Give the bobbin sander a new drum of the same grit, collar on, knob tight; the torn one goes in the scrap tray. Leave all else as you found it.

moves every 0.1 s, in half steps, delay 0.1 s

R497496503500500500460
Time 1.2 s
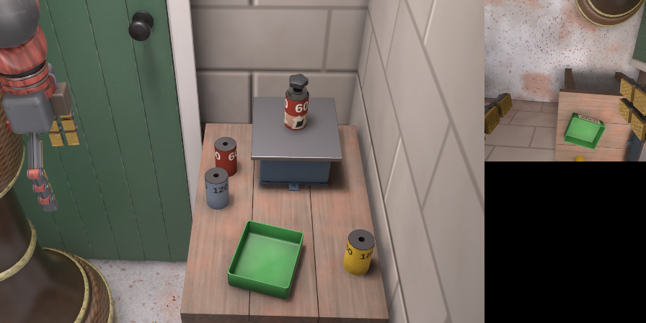C544 R427650401499600501492499600132e371505447

R508496512500506500460
R522498527500516500460
R540500546500526500500
R551500560500532500500
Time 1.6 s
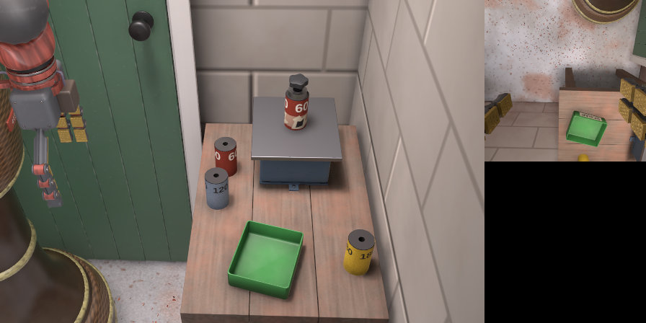C544 R430650404499600501499499600131e372505447

R558500567500536497460
R560500568500540497460
R560500568501540498460
R560500568501540498460
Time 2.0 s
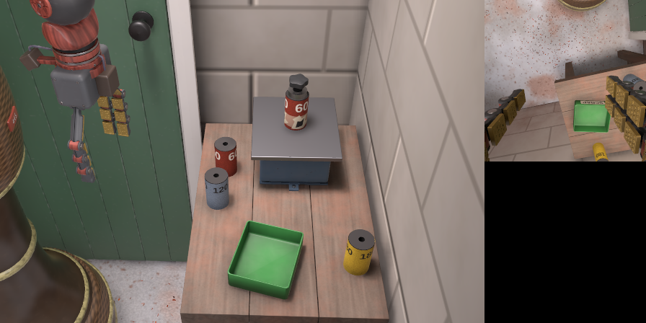C544 R443651417499600500526500597101e378506452

R559500570501540498462
R559500570501540498500
R559500570501538498500
R560502568501538498500
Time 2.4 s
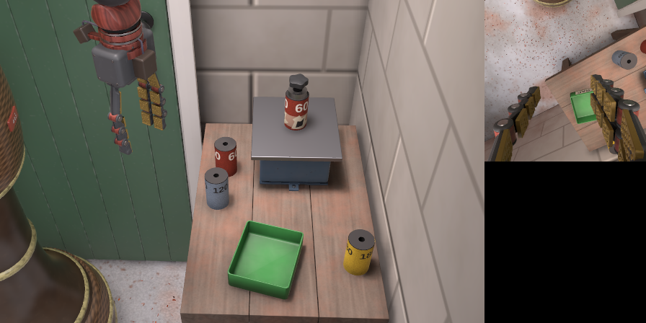C544 R455652431499600500552500585064e385508458

R560502568501540496500
R560502568500540497500
R560500568501540498500
R560500568501540498500
